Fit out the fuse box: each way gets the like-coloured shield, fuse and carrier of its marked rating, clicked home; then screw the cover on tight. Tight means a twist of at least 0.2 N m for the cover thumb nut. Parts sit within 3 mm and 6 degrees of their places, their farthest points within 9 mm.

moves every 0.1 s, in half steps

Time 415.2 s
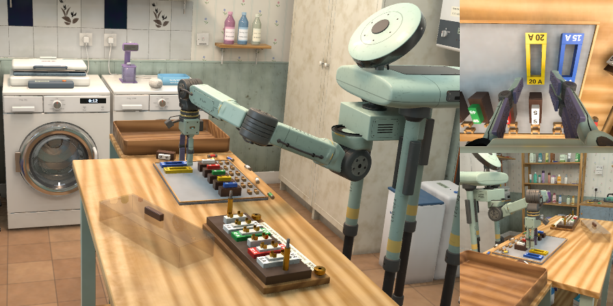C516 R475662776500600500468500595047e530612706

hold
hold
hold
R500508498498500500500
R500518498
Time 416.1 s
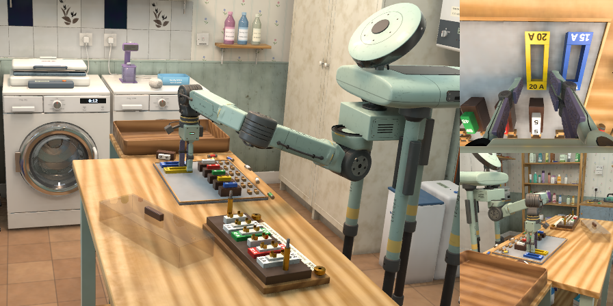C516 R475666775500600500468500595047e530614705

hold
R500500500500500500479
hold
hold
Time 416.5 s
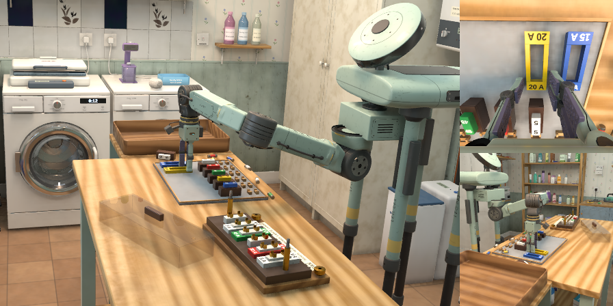C516 R475667775500600500468500595040e530614705

hold
hold
hold
hold
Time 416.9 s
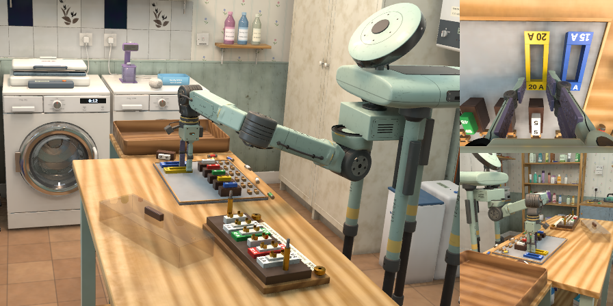C516 R475667775500600500468500595036e530614705

hold
R500498500
R502488498
R504474494
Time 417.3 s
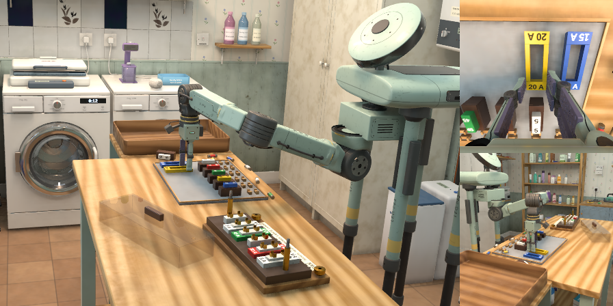C516 R475665775500600500468500595035e530614705

R510456473
R520444446500498500500
R530446422
R535454407
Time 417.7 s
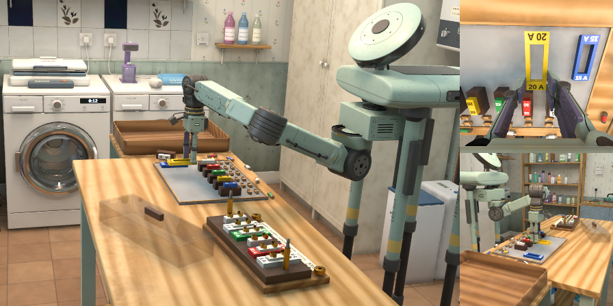C516 R479655763499600500467500594035e536609697

R537464399500498498500
R538468395e559496427
R538472395500498498500
R540474397500498498500
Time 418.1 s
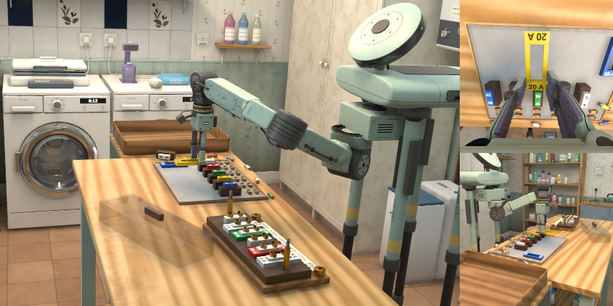C516 R487648743499600500466500594035e548607682

R538476397
R540476395498498498500
R540476395498496498500
R540476397
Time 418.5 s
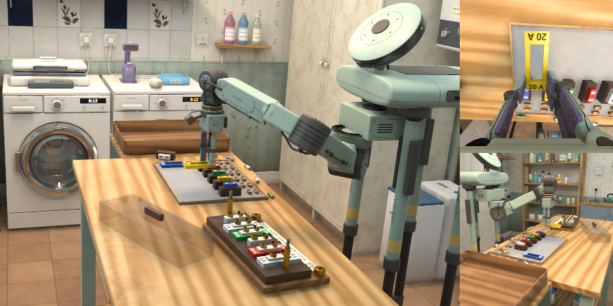C516 R496643721500600500464500593035e563607671

R538476397500498500500
R538476397500498500500
R538476395e564512467
R538476397500498498500e558514472
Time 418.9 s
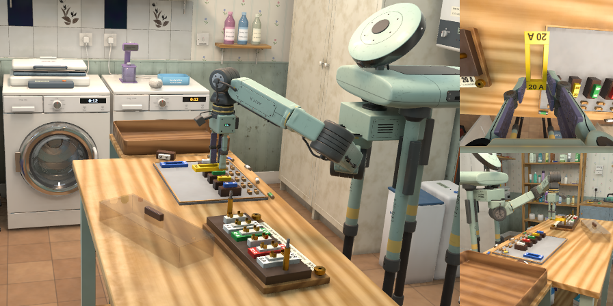C516 R504638700499600500463500593035e578609662

R538476397
R538476395498496498500e567490485
R538478395e570478495
R538480397498498500500e564484495
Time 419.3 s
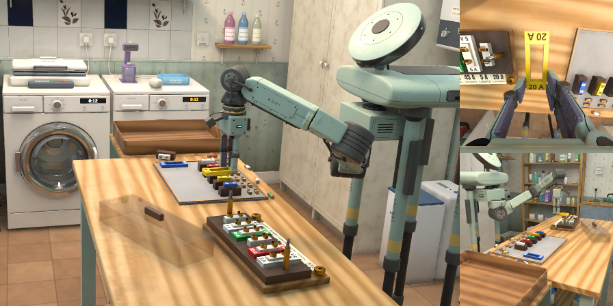C516 R512634679500600500461500592035e591608659

R538488397500498500500
R538498397
R539520399e554500496
R535540409498498500500e556502496
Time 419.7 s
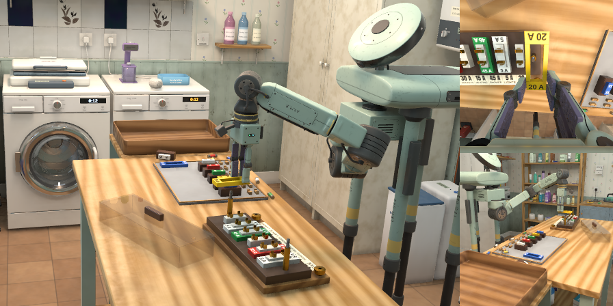C516 R520635658500600500460500592035e601609657

R527562432
R515574459500498500500
R507566481500498500500
R502544494
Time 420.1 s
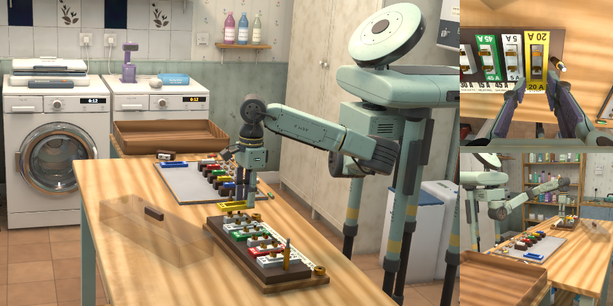C516 R523648650500600500459500591035e608614655

R500520500
hold
hold
hold
R500508502
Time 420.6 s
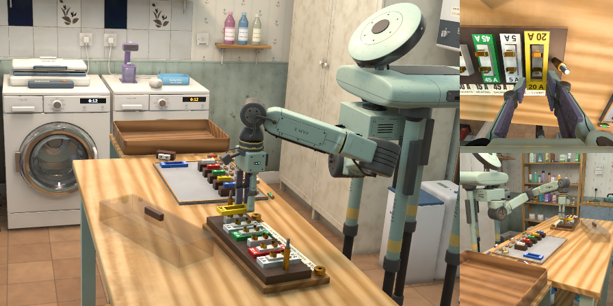C516 R523650650500600500459500591035e609615655

R500518504
R500530502
R500536502
R500532500
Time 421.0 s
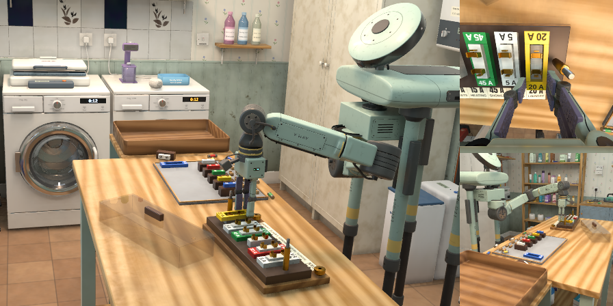C516 R523655650500600500459500591035e610618654

R500522500
R500510500
hold
hold
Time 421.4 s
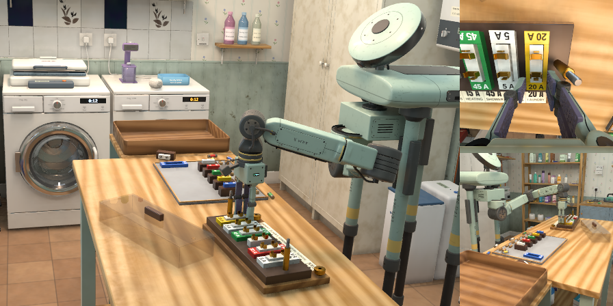C516 R523658650500600500459500591035e610619653

R500502500500500500510
R500502500500500500504
hold
hold
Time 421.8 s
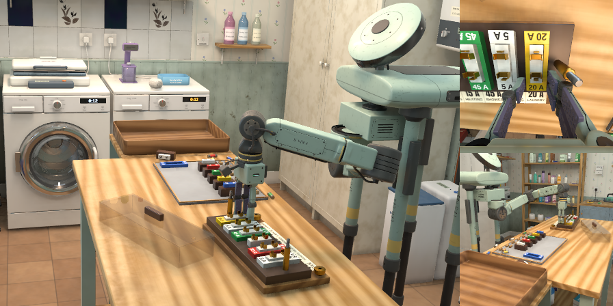C516 R523658650500600500459500591039e610619653

R500498500
R500486500
R500468502
R497442508
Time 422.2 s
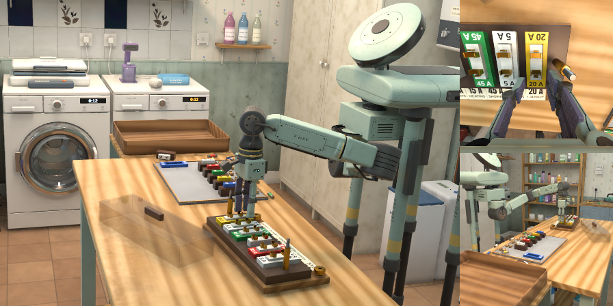C516 R523654651500600500459500591039e610618654

R491422519500502500500
R479420546
R467436573500502500508
R459460593
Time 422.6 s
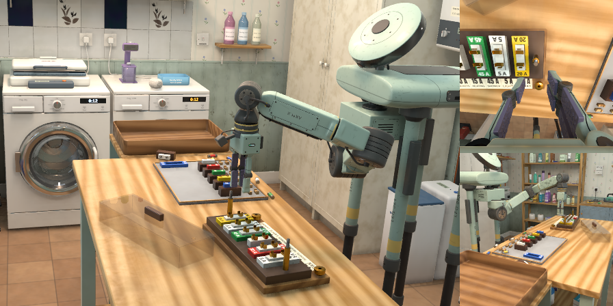C516 R518639661500600500460500592041e604609657

R454480604500502500500
R454496606
R454504606500502500500
R456510604
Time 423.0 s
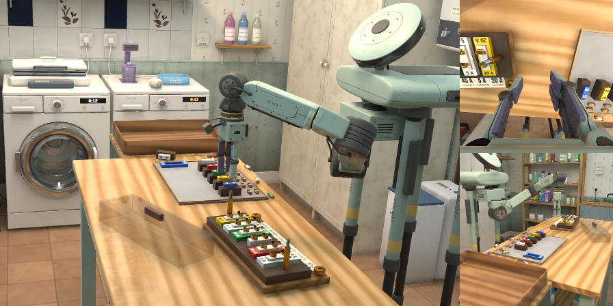C516 R509639683500600499461501592047e593604660

R454512606502502500500
R452514608502504500500
R452514606
R454512604e426500530
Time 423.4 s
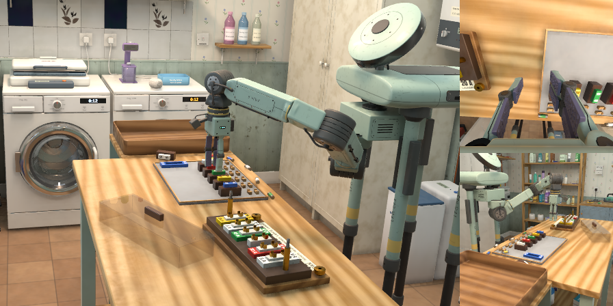C516 R499641705501600499463501593047e579601666

R456512604e414522526
R454514606502502502500e412522533
R454514604e419508544
R456514604500504500500
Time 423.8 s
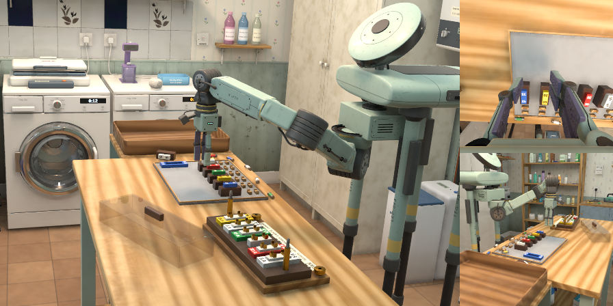C516 R489644726501600500464500593047e561604673

R456512604
R454514606
R454512606500502502500
R454512606
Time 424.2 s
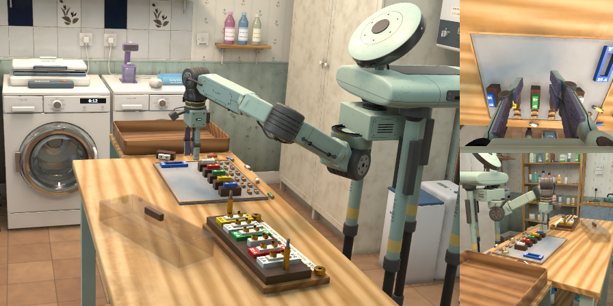C516 R480647748501600499466501594047e546603687

R454514606
R454516604502502502500
R454518606
R454522604500502502500
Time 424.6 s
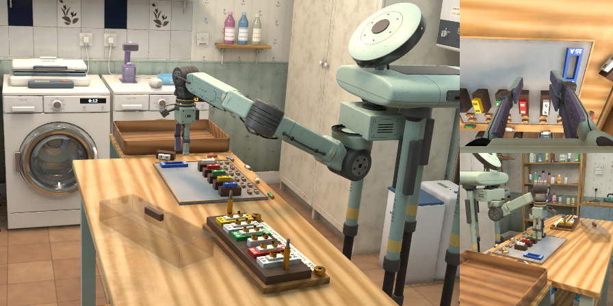C516 R470650770501600500467500594047e534605705

R455526600500502502500
R461538589
R465546573500502502500
R477546546
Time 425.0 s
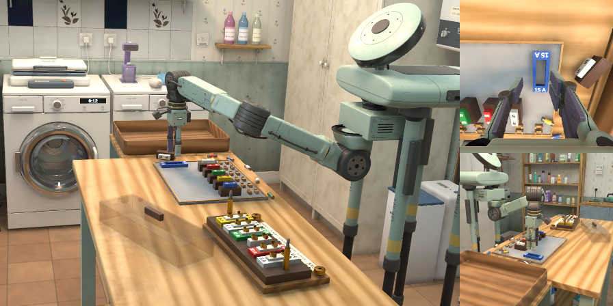C516 R463658787501600499468501595047e525610722

R491538517
R498522500
hold
hold
hold
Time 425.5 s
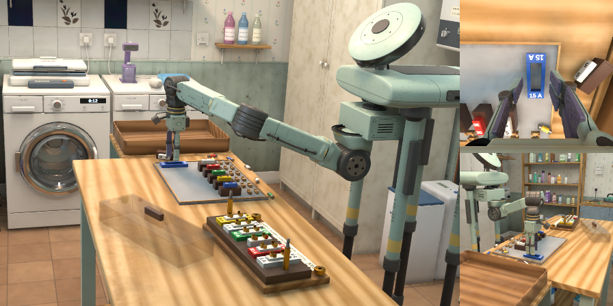C516 R462662788500600500468500595047e524613724

R500510498
R500520498502502500500
R500526498
R500522498
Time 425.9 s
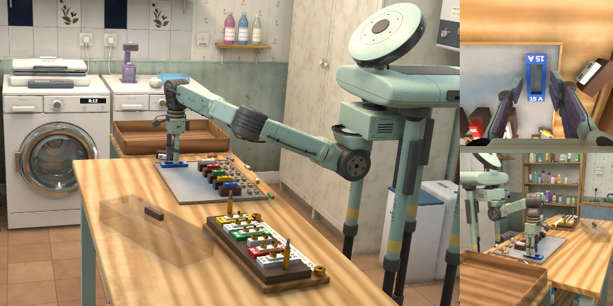C516 R462665788500600501469499595048e524614722

hold
R500504500
hold
R500500500500500500479
hold
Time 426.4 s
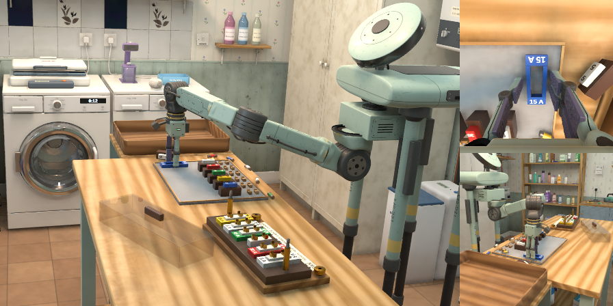C516 R462667787500600501469499595047e524615722

hold
hold
hold
hold
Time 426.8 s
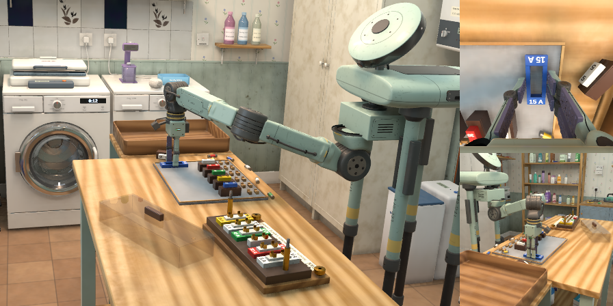C516 R462667787500600501469499595036e524615722

hold
hold
R500494500
R500480500
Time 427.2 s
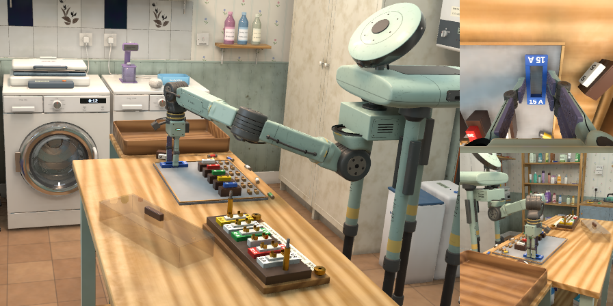C516 R462666787500600501469500595035e524615722

R505460488
R515442463500498500500
R525436434
R534446413
